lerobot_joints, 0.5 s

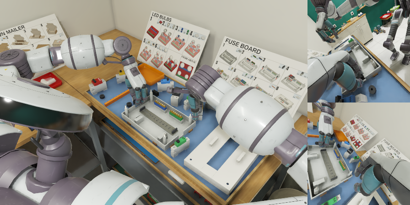R joints 126 63 -76 131 70 -78 54, 643 -182 160, 0 0 -100, 97 26 0, 21, tips 21 37 153, 34 78 155, 9 79 154. L joints 128 45 -93 93 126 -76 -71, 713 129 66, -1 2 -100, 41 91 1, 7, tips 22 -43 153, 33 -71 154, 9 -69 154. Torso joints 279. Camera -44 -398 824, 66 38 -65, 46 -89 -6
{"right_j1.pos": 126.3, "right_j2.pos": 63.1, "right_j3.pos": -76.0, "right_j4.pos": 130.8, "right_j5.pos": 69.9, "right_j6.pos": -78.3, "right_j7.pos": 54.1, "right_grip.pos": 18, "right_thumb_x.pos": 21.3, "right_thumb_y.pos": 37.3, "right_thumb_z.pos": 152.9, "right_index_x.pos": 33.9, "right_index_y.pos": 78.5, "right_index_z.pos": 154.9, "right_middle_x.pos": 9.3, "right_middle_y.pos": 79.0, "right_middle_z.pos": 154.2, "left_j1.pos": 128.5, "left_j2.pos": 45.2, "left_j3.pos": -93.0, "left_j4.pos": 93.4, "left_j5.pos": 125.9, "left_j6.pos": -75.9, "left_j7.pos": -70.6, "left_grip.pos": 6, "left_thumb_x.pos": 21.6, "left_thumb_y.pos": -42.6, "left_thumb_z.pos": 152.6, "left_index_x.pos": 32.9, "left_index_y.pos": -71.3, "left_index_z.pos": 154.2, "left_middle_x.pos": 9.5, "left_middle_y.pos": -68.5, "left_middle_z.pos": 154.3, "t1.pos": 279.4}

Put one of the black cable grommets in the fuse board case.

{"right_j1.pos": 126.3, "right_j2.pos": 63.1, "right_j3.pos": -76.0, "right_j4.pos": 130.8, "right_j5.pos": 69.9, "right_j6.pos": -78.3, "right_j7.pos": 54.1, "right_grip.pos": 18, "right_thumb_x.pos": 21.4, "right_thumb_y.pos": 37.7, "right_thumb_z.pos": 153.0, "right_index_x.pos": 33.9, "right_index_y.pos": 78.5, "right_index_z.pos": 154.9, "right_middle_x.pos": 9.3, "right_middle_y.pos": 79.0, "right_middle_z.pos": 154.1, "left_j1.pos": 127.8, "left_j2.pos": 45.3, "left_j3.pos": -93.0, "left_j4.pos": 93.5, "left_j5.pos": 125.5, "left_j6.pos": -75.5, "left_j7.pos": -70.8, "left_grip.pos": 0, "left_thumb_x.pos": 23.5, "left_thumb_y.pos": -57.8, "left_thumb_z.pos": 147.9, "left_index_x.pos": 31.6, "left_index_y.pos": -63.6, "left_index_z.pos": 151.4, "left_middle_x.pos": 7.9, "left_middle_y.pos": -60.0, "left_middle_z.pos": 150.3, "t1.pos": 279.3}
